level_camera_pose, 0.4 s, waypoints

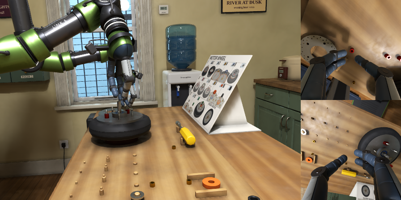R -79 95 647, -2 100 3, -49 -4 87, 16, tips 0 -17 146, 12 16 147, -12 16 146. L -107 208 1056, -3 100 4, 61 5 -79, 18, tips 0 17 143, 12 -18 145, -12 -19 145. Base. Camera 284, -1 18 98, 100 4 0
R480524412498600503451496587016t500500500i500500500m500500500 L473552514497600504561505421018t500500500i500500500m500500500 B500500500

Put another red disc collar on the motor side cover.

R481523384499600502460498592016i500501500 L474553513497600504558505419019t500503503i500499502m500500502
